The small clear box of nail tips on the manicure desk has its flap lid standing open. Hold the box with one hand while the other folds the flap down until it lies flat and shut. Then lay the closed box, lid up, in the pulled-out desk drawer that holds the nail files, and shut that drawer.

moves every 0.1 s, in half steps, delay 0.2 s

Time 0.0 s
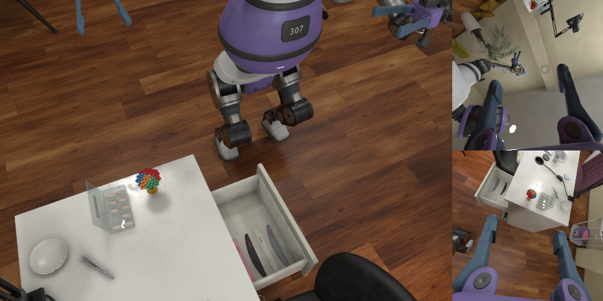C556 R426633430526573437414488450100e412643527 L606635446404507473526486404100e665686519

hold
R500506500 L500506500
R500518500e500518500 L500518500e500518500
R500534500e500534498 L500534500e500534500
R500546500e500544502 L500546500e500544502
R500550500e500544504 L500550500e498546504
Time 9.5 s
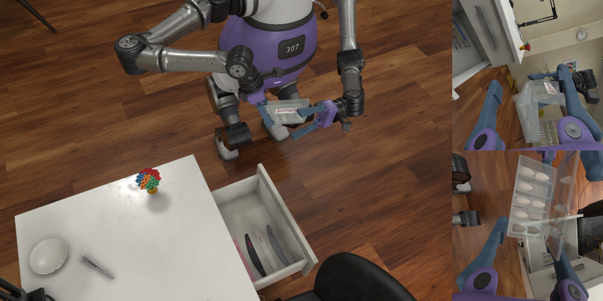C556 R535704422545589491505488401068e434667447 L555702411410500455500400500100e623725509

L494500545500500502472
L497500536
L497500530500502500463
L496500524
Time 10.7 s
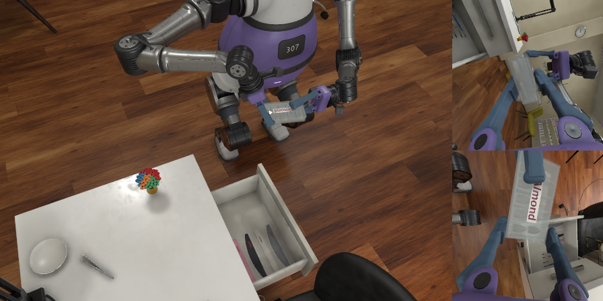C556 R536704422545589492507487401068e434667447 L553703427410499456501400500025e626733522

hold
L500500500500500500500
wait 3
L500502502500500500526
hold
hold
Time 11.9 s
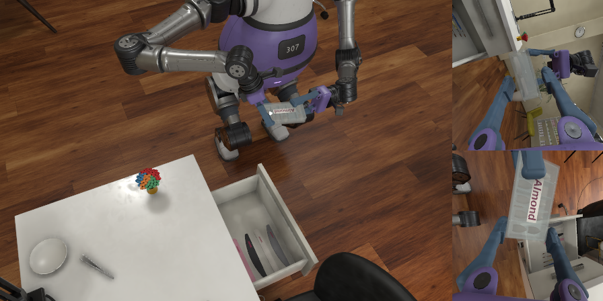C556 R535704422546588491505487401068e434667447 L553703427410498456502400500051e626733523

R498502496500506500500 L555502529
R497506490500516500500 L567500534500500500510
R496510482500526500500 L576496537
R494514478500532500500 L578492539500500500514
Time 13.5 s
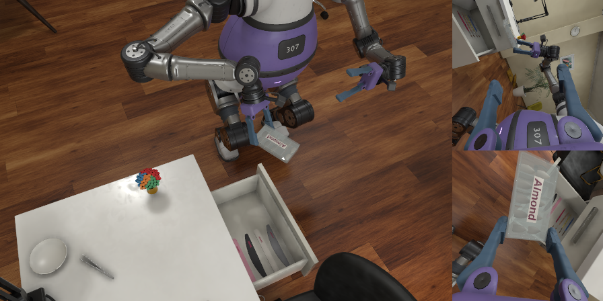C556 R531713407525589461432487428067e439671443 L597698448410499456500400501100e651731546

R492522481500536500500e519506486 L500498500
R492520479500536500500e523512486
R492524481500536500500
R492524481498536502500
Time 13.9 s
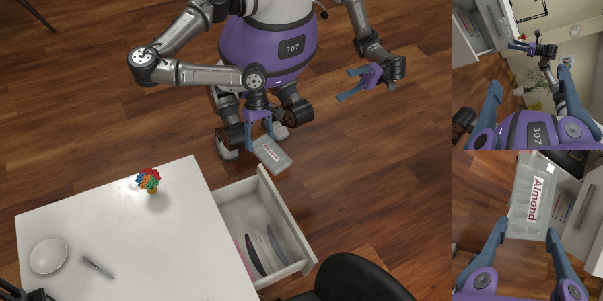C556 R529718402512589456415487449067e443673439 L597697448410499456500400501100e651731546

R492526483498536502500
R492528483500536500500
R492528483500534500500
R494528482500534500500
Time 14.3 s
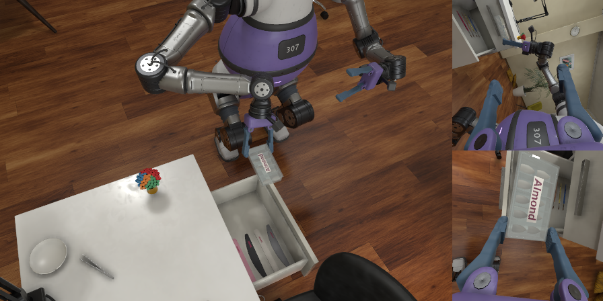C556 R527723398499589454404486475067e449676436 L597697448410499456500400501100e651731545

R494530482500536500500
R492532483500536502500
R492530483498536502500
R492530483498536500500
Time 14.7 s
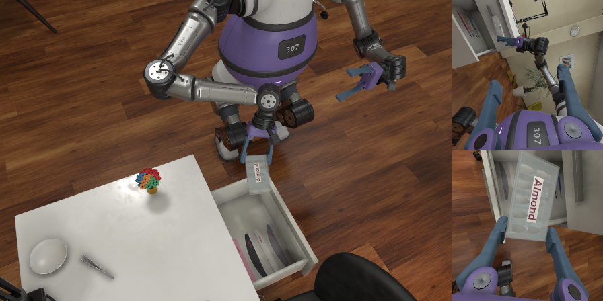C556 R526730394487589457401486502067e454680434 L597697448410499456500400501100e651731545

R493534485500536500500
R495534484500536500500
R495534484498536500500
R495534484498534500500e527512493
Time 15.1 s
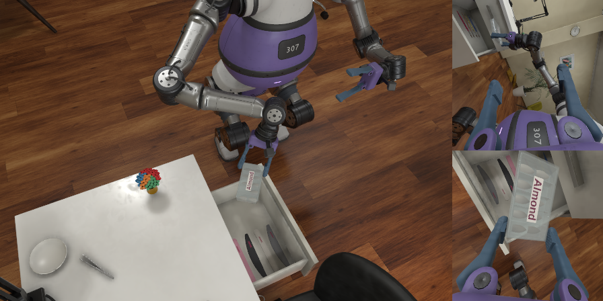C556 R524737390474589462405485529067e461684432 L597697448410499456500400501100e651731545

R493534485500534500500
R493534485500536500500
R493538485500536502500
R493542485500534502500
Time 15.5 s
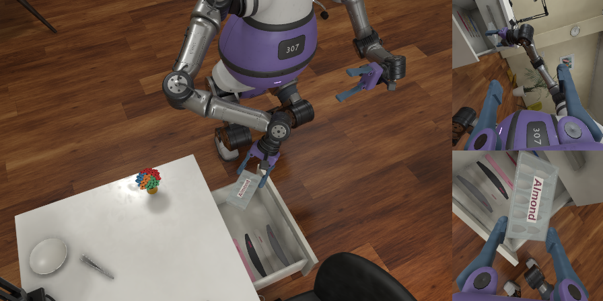C556 R522745387465589470417485554067e467688431 L597697448410499456500400501100e651731545

R492550483498536500500
R490556483498536500500
R486570483500528500500
R482586484498520500500
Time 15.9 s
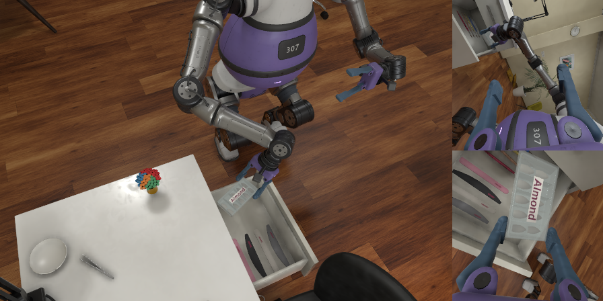C556 R521755383457588481435484575067e475693431 L597697448410499456500400501100e651731545

R481592486498512500500
R481594490
R481592492
R485586493
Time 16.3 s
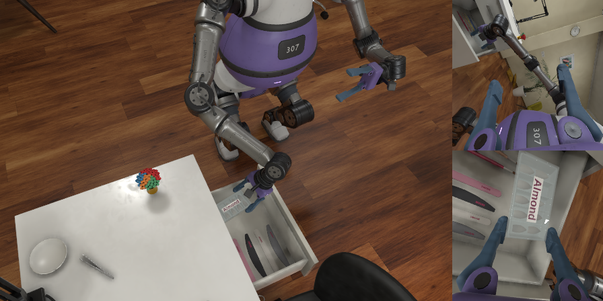C556 R517773379454588489449484585067e482700432 L597697448410499456500400501100e651731545

R489572495
R494554497
R496538496
R498526498500500500520
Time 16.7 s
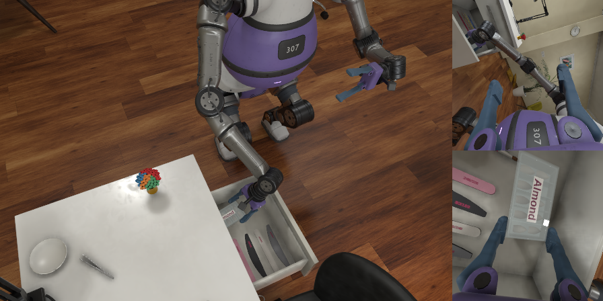C556 R513791378454588489450484585067e490706436 L597697448410499456500400501100e651731545

R500514500500500500500
hold
hold
hold
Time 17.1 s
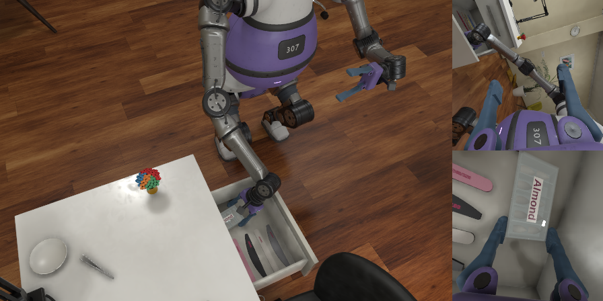C556 R513797378454588489450484585072e494709437 L597697449410499456500400501100e651731545

hold
R500486502
R502466502
R510442501500498500497
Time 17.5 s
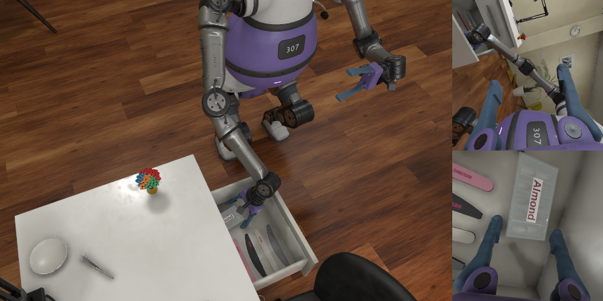C556 R513797377454588488449485585087e493709437 L597697449410499456500400501100e651731545

R518426502500496500490
R527412506502492498500
R533406509504490498483
R539404506502488498500
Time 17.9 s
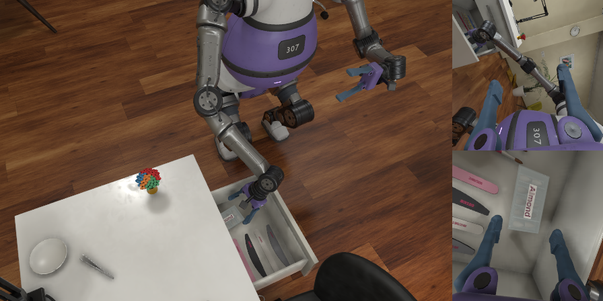C556 R515786378455588487448485584085e486704435 L597697448410499456500400501100e651731545

R547408508502488498475
R559416508504486498500
R571428507504484498469
R585448508502484498500
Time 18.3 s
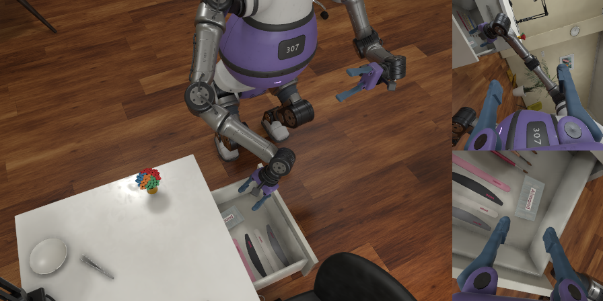C556 R524765380458590485440486579053e482697431 L597697448410499456500400501100e651731545

R595468509502486500481
R601488510500488502500
R601506510498490502490
R587532508498490502500
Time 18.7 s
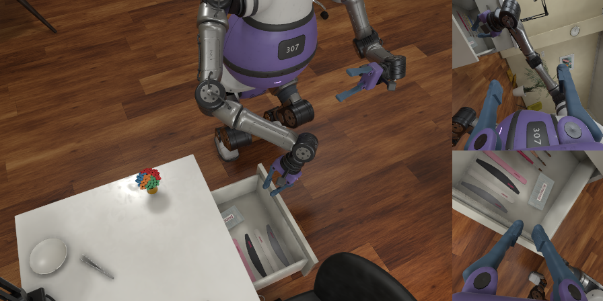C556 R542753382461590482431485571010e493693429 L597697448410499456500400501100e651731545

R569556506498490502500
R534576503498494502500
R506582497498496500500
R491570495498498500500
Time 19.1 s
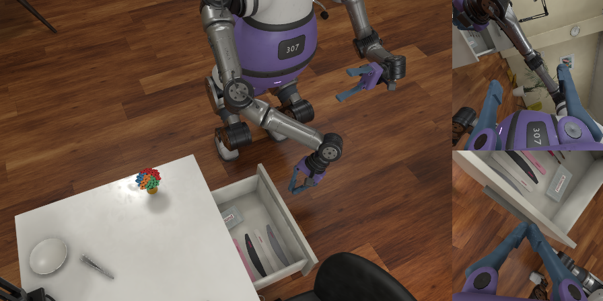C556 R561759383461589478426484565000e513694432 L597697448410499456500400501100e651731545

R494546497
R498522500
R498508500
R498502498500498500500
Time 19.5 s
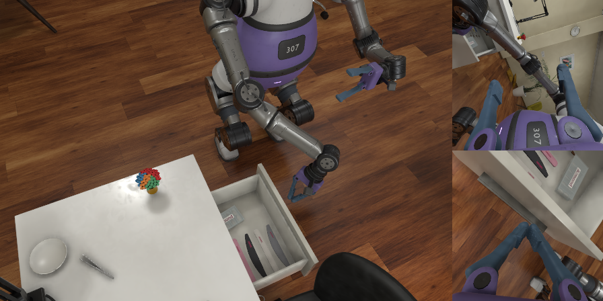C556 R562773383460589477425483565000e520699437 L597697448410499456500400501100e651731545

hold
R500500500
R498498500
R487498495
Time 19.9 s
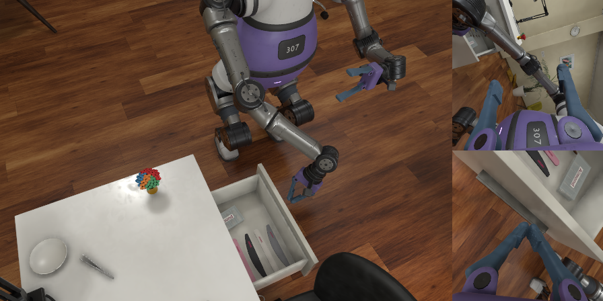C556 R561775383460589477425483564000e520700437 L597697448410499456500400501100e651731545

R475498488
R468498485
R464498481498500502500
R450500477497498506500
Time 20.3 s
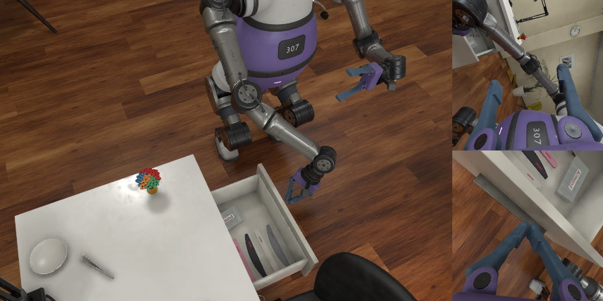C556 R559774382460589476425483564000e517699436 L597697448410499456500400501100e651731545

R431500468495498513500
R412500460496496518500
R405498457494494521500
R401498455494494521500
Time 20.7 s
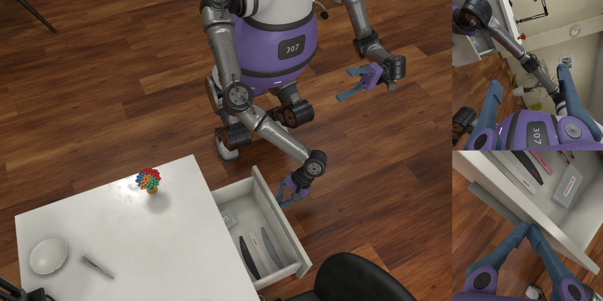C556 R548774377457586474425481563000e510699434 L597697448410499456500400501100e651731545

R399498455494494521500
R401498455494494521500
R401498455494494521500
R403498457494494521500
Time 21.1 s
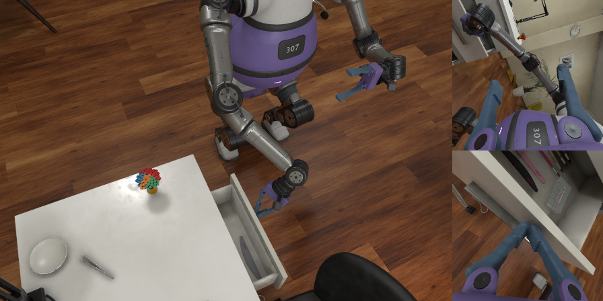C556 R527774367445578468425472561000e501699432 L597697448410499456500400501100e651731545

R406500459494494521500
R416500464494494519500
R431500470495494515500e488494497
R448500477
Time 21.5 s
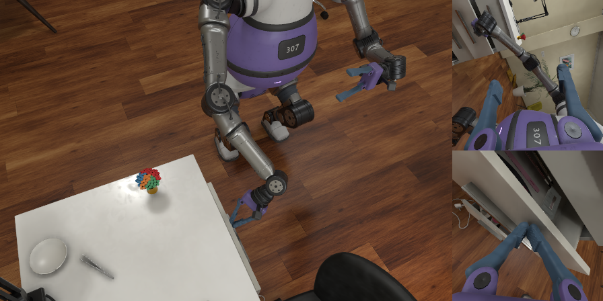C556 R506774358436567462428463559000e495699431 L597697448410499456500400501100e651731545

R460500482
R475500488500500500500
R485500493
R491500495
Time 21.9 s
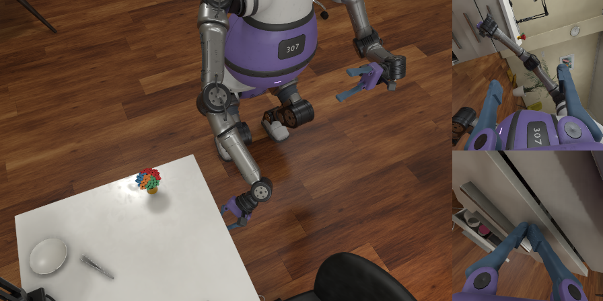C556 R493774352433561459429460557000e492698431 L597697448410499456500400501100e651731546

R489500495
hold
hold
hold
